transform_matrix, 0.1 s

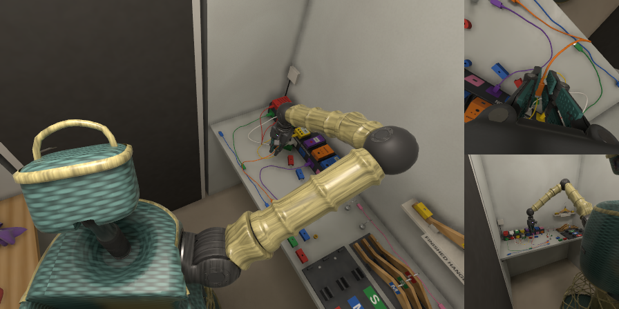R 611 -489 162, 0 1 -100, 66 75 1, 13. Base. Camera -158 -211 1180, 58 -6 -81, -2 -100 6
matrix: -0.749 0.663 0.002 0.611 0.663 0.749 0.006 -0.489 0.003 0.006 -1.000 0.162; gripper: 0.013
base: 0.000 0.000 0.000

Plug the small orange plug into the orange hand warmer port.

matrix: -0.636 0.772 0.000 0.603 0.772 0.636 -0.006 -0.544 -0.004 -0.003 -1.000 0.150; gripper: 0.007
base: 0.000 0.000 -0.001
